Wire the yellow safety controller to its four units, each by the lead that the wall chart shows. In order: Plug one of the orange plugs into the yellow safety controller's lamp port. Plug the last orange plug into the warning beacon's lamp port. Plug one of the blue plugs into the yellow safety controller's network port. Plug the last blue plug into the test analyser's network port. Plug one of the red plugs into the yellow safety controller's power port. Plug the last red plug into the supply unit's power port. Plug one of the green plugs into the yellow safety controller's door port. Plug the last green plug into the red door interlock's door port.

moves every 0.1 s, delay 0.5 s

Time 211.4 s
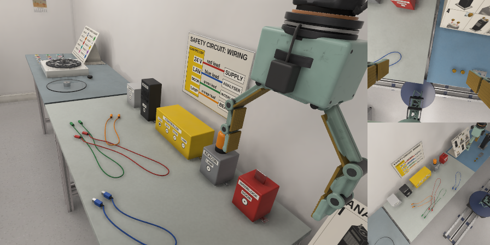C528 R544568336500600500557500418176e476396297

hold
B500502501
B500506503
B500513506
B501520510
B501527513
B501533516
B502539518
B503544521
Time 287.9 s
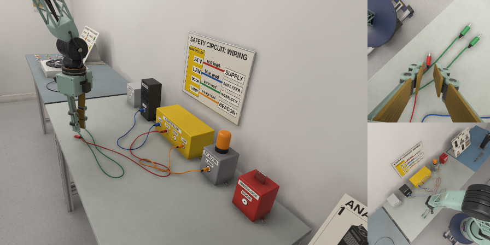C528 R399642492498600501526500596026e367454445

R498512501499500496500
R498513501
R500510500500500498500
R500509499
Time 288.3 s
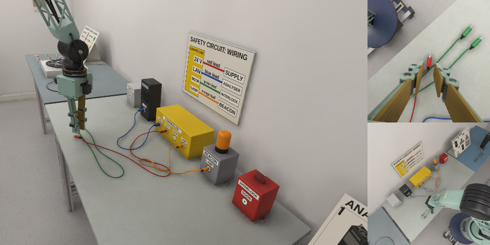C528 R399643492497600501526500597026e368455446

R500509500500500499500
R500509500
R500508500
hold
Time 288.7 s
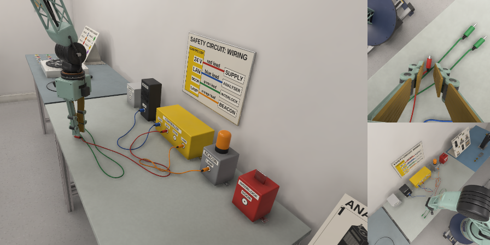C528 R398646492500600500526500597026e368456449

R500501500
hold
R500501500500500500474
hold
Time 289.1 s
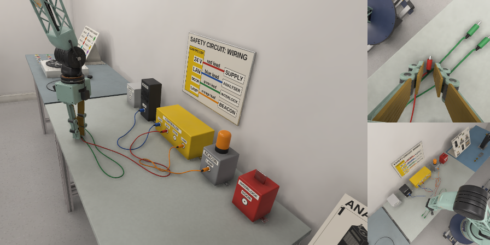C528 R398651492501600500526500597026e370459452

hold
hold
hold
hold
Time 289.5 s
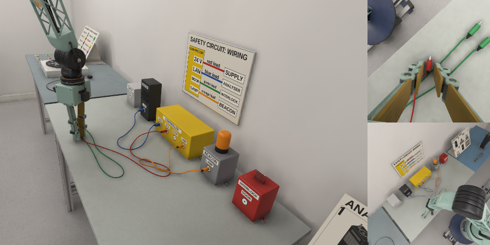C528 R398652492501600500526500597025e370459453

hold
hold
R500488500500501500500
R500475501500503500500
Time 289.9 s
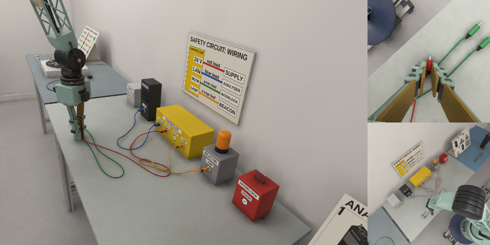C528 R398652492501600500526500597012e370459453

R501467506500509500500
R503470514500515500500
R505479523499518501500
R506489530499518501500
R507498534500519501500
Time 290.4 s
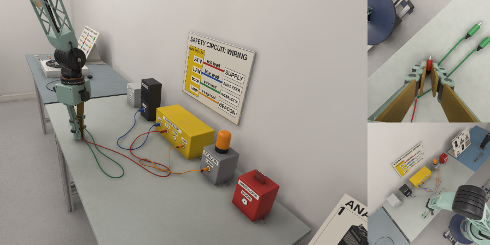C528 R398650492501600500526500596011e369458452

R506500533501519500500
R506501531502519499500
R506501529502518499500
R506500529502518500500
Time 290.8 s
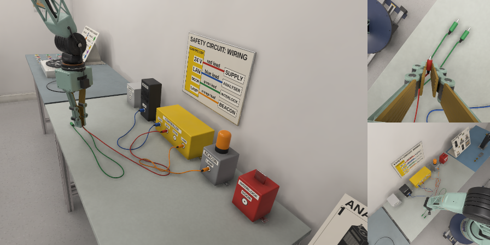C528 R399638496502600500541499591011e363453446

R505500529501519500500
R505501529501519500500
R506500528501518499500
R506500527502518499500
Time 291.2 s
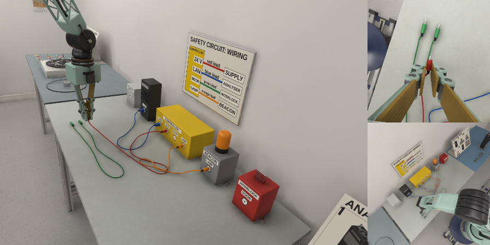C528 R403637511501600498568501573011e365457453

R505500527502519500500
R505500526501519500500
R505501526501518500500
R505501527501518499500
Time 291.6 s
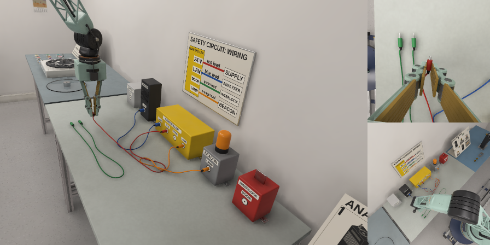C528 R406637523500600498586501551011e367462460

R505500527501518499500
R505500527501518500500
R506500527502519500500
R506501527502519500500
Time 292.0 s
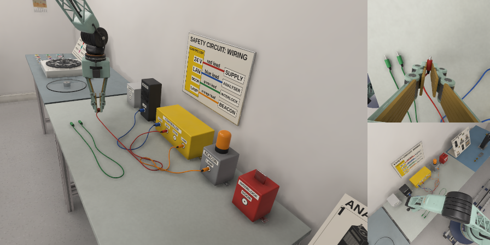C528 R408637535500600499597500525011e368466466

R505501527501518499500
R505500528501518499500
R505500528501518499500
R506500528502518500500
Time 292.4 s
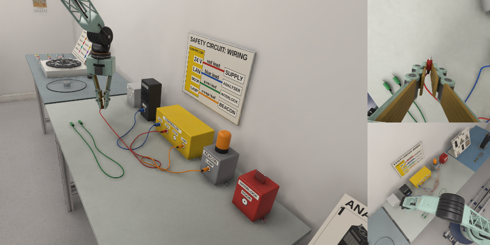C528 R411637546500600498600500498011e370471472

R506501529502519500500
R506501530502519500500
R506501531501518500500
R507501533501518499500
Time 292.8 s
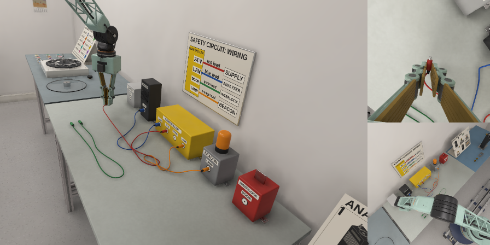C528 R414637558500600498595499470011e371477479

R508502533501518499500
R511505532502518499500
R515508530502517499500
R516510522502511500500
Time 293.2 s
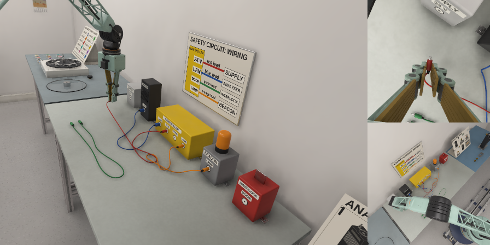C528 R417637570500600499583500444011e373484485

R515509515502506500500
R509505507
hold
R500500500
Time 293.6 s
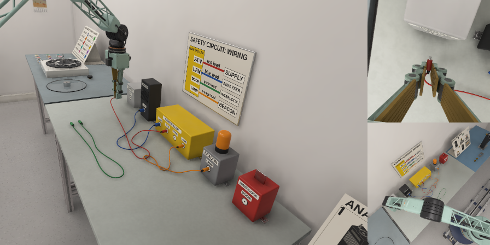C528 R420638582500600498567499426011e376494494

hold
hold
R502500501
R503500503
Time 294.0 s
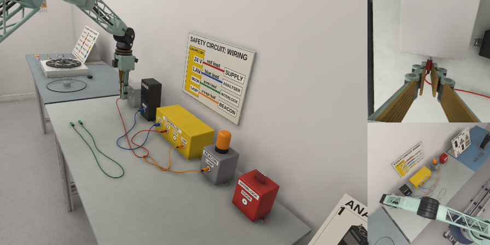C528 R427641591499600499555500417011e380503498

R504501503
R504501503
R504500503
R504499503
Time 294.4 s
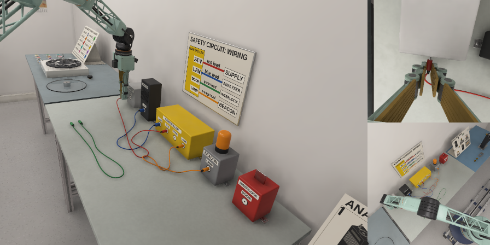C528 R427641591500600500555500417011e380502498

R504499503
R505500504
R505501504
R506501504
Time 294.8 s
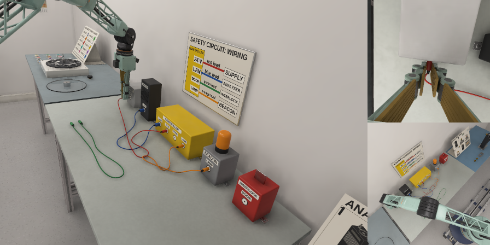C528 R429642592500600500555500417011e381504499

R506501505501500499500
R506501505
R505501504
hold
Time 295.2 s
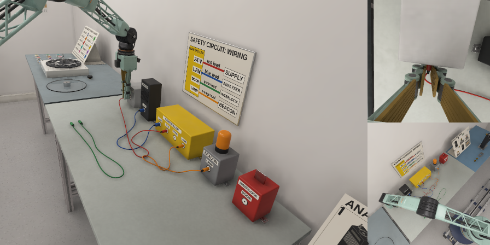C528 R430641593499600500555500417011e382505499

hold
R501501502
R499501500
R498501499
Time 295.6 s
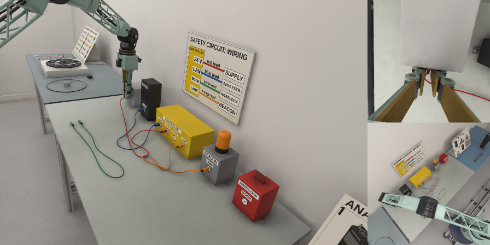C528 R431641594499600499555500417011e382507500

R499501499
hold
hold
R500501499500500500514
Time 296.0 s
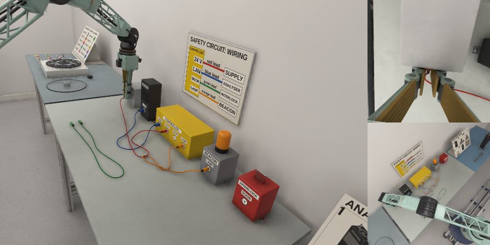C528 R431641594499600499555500417011e382507500

R500501500
hold
hold
hold
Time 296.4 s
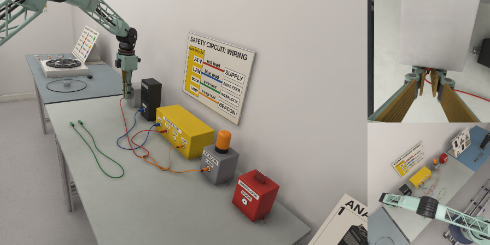C528 R431641594500600501555500417011e382505499

hold
hold
R498488498
R496477495500498500500
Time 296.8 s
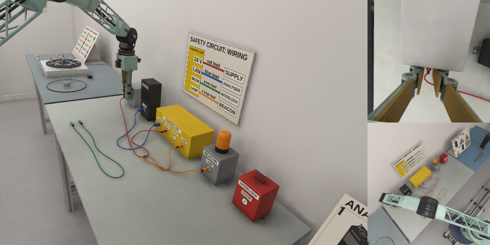C528 R431641594500600501556500417021e382505499

R489475484500491500500
R483484474500484500500
R480493468500481500500
R481498467499481500500
R482502469499481501500
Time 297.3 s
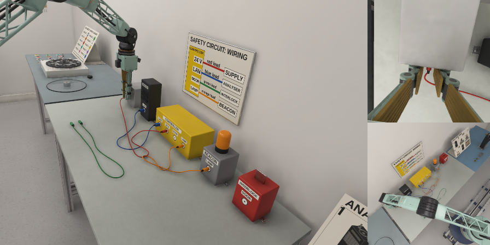C528 R431641594500600500555500417026e381504499

R482502470499481501500
R483501471499482501500
R484502473499482501500
R485501473499481500500
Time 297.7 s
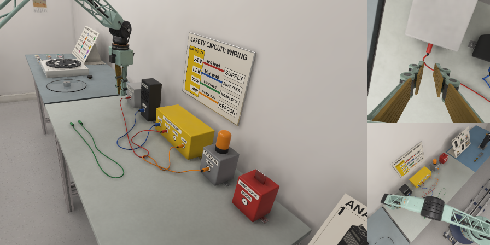C528 R424633584501600502571501430026e376491491

R484501473499481500500
R484502473499481501500
R485502474499481501500
R484502474498481501500
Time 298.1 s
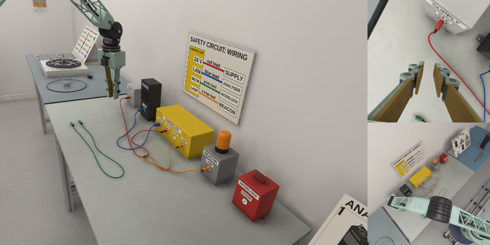C528 R416634571501600503588501452026e371481483

R484501475499481500500
R484502474499481500500
R484501473499482501500
R484501473499482501500
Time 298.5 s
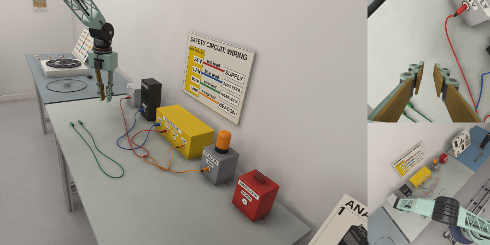C528 R408634560500600503598500479026e367474476

R484502473499481501500
R483501472499481501500
R483502471499481500500
R482502470499481500500
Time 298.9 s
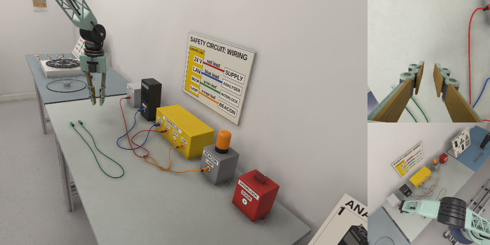C528 R401635549500600503600500509026e364468471

R481503469499482501500
R481506468499482501500
R482508469499483501500
R487513478499488501500
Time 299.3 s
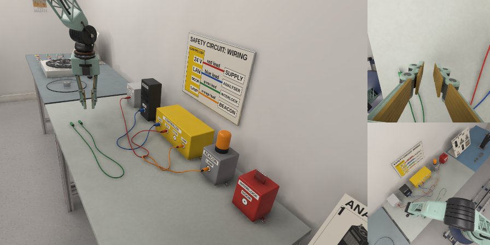C528 R394636537499600503593500536026e360463465

R493515488499494501500
R497511496
R499503499499499500500
hold
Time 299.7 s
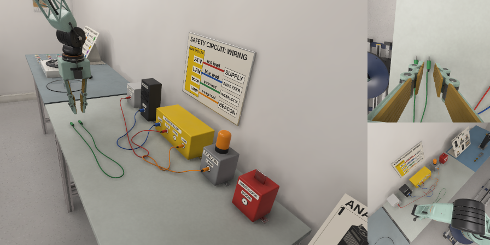C528 R386637526499600504582499558026e356458459

hold
R501507499500503501500
R500514498500505501500
R500515499500504500500
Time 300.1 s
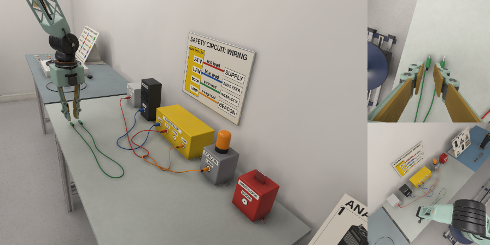C528 R381643518498600503571499570026e356458459

R500511500
R501508500500501500500
R500509500
R500509500
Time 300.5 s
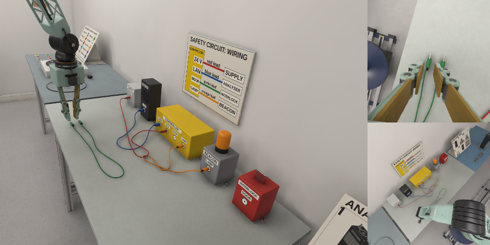C528 R381644518498600503572500569026e357458460

R500509500
hold
hold
hold
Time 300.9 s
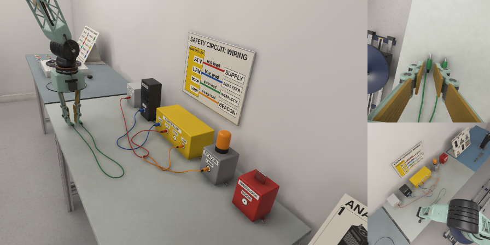C528 R381649518498600503575500566026e359461464

R500500500500500500474
hold
hold
hold
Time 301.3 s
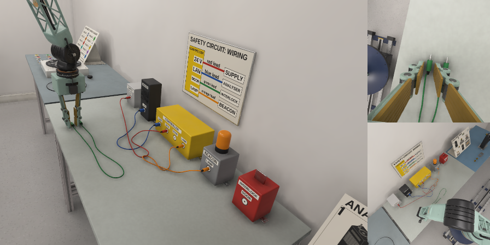C528 R381652518497600503575500566026e360463466

hold
hold
hold
hold
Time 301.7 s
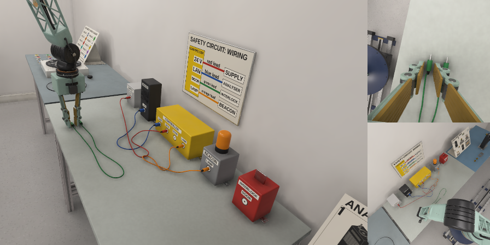C528 R381652518497600503575500566019e360463466

R500488500
R502474500500502500500
R509464497500507500500
R520466494500513500500
R535478489499517500500
R546492486499518500500
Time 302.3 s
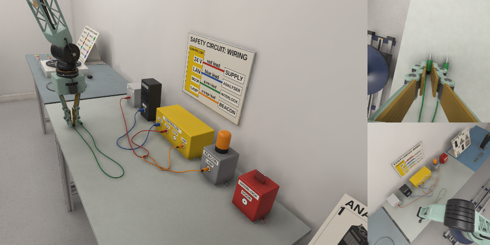C528 R381652518497600503575500566011e360463466

R550501486499519500500
R549500486499520499500
R547501486499520498500
R546502487499519498500
